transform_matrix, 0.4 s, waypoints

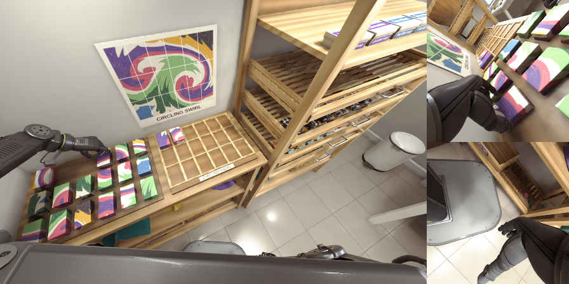R 82 -216 513, -49 -34 -80, 66 46 -60, 81, tips 13 -10 103, 18 89 104, 3 90 105, -11 90 102, -24 88 86. L 463 504 915, 12 6 -99, -43 90 0, 35, tips 12 -6 105, 12 -72 106, 5 -36 62, -8 -34 55, -18 -33 50. Base. Camera 126 5 1489, 60 3 -80, 5 -100 0
right matrix: -0.572 0.656 -0.493 0.082 0.820 0.457 -0.345 -0.216 -0.001 -0.601 -0.799 0.513; gripper: 0.081; thumb: 0.013 -0.010 0.103; index: 0.018 0.089 0.104; middle: 0.003 0.090 0.105; ring: -0.011 0.090 0.102; little: -0.024 0.088 0.086
left matrix: -0.894 -0.433 0.120 0.463 -0.429 0.902 0.058 0.504 -0.133 0.001 -0.991 0.915; gripper: 0.035; thumb: 0.012 -0.006 0.105; index: 0.012 -0.072 0.106; middle: 0.005 -0.036 0.062; ring: -0.008 -0.034 0.055; little: -0.018 -0.033 0.050
base: 0.000 0.000 0.000

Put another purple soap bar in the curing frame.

right matrix: -0.572 0.656 -0.492 0.082 0.820 0.457 -0.344 -0.216 0.000 -0.601 -0.799 0.513
left matrix: -0.896 -0.425 0.128 0.463 -0.420 0.905 0.065 0.504 -0.143 0.005 -0.990 0.890; gripper: 0.040; thumb: 0.012 -0.003 0.105; index: 0.012 -0.075 0.106; ring: -0.008 -0.034 0.054; little: -0.017 -0.033 0.049
base: 0.000 0.000 -0.001
